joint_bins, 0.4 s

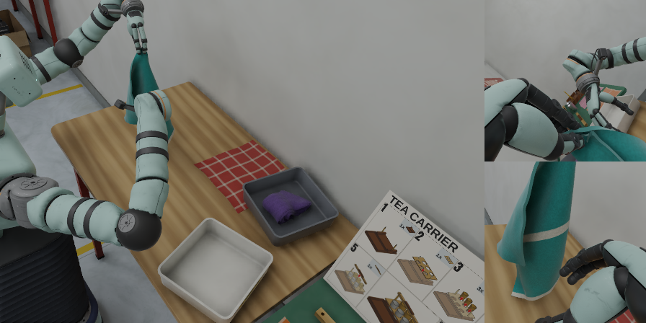R joints 102 92 -46 118 137 -76 55, 481 -163 1045, -14 35 -93, 85 52 7, 52, tips 13 7 104, 18 72 105, 3 72 105. L joints 115 32 -19 56 153 -114 2, 548 -12 1183, -13 -49 -87, 21 84 -50, 2, tips 13 -31 105, 18 -45 106, 3 -47 105. Torso joints 100. Base. Camera 50 -988 1784, 51 52 -68, 77 -63 10

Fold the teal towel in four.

169 82 95 132 78 116 235 165 128 128 128 128 128 128 128 128 128 128 128 128 128 128 128 128 0 128 128 128 128 128 128 128 128 128 128 128 128 128
